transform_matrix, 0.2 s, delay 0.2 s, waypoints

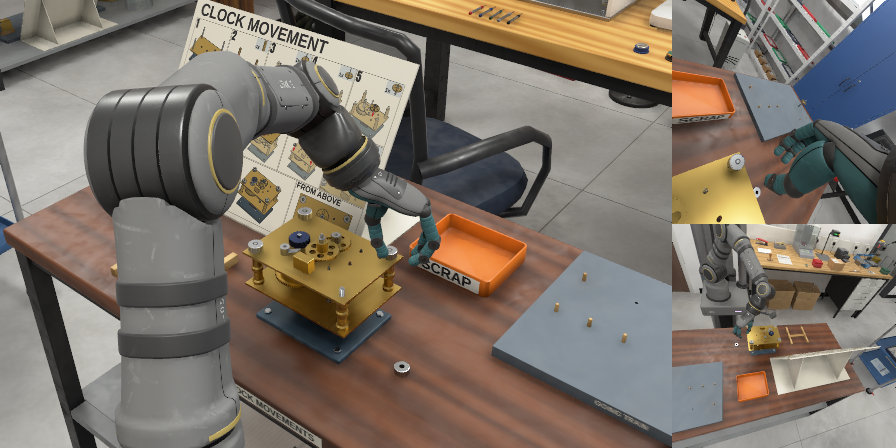R 478 121 144, 0 0 -100, 44 -90 0, 24, tips 12 21 104, 21 58 106, 5 58 105. Base. Camera -143 -296 702, 63 52 -57, 63 -78 -1
matrix: 0.899 0.437 0.004 0.478 0.437 -0.899 -0.003 0.121 0.003 0.004 -1.000 0.144; gripper: 0.024; thumb: 0.012 0.021 0.104; index: 0.021 0.058 0.106; middle: 0.005 0.058 0.105
base: 0.000 0.000 0.000

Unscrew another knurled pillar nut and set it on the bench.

matrix: 0.999 -0.036 0.002 0.494 -0.036 -0.999 -0.006 0.138 0.002 0.006 -1.000 0.150; thumb: 0.013 0.020 0.104
